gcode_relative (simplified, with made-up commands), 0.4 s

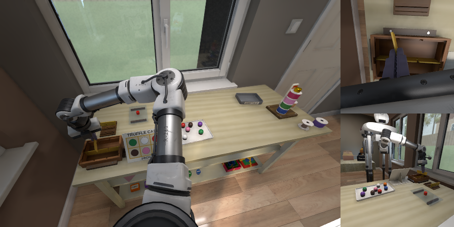R 720 237 854, 21 4 -98, 22 -98 0, 2. Base. Camera 250 -22 1371, 71 -19 -68, -26 -97 0

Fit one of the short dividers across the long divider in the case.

G91 G1 X-14.6 Y2.5 Z-16.9 A0.3 B0.0 C-13.0 S0.0
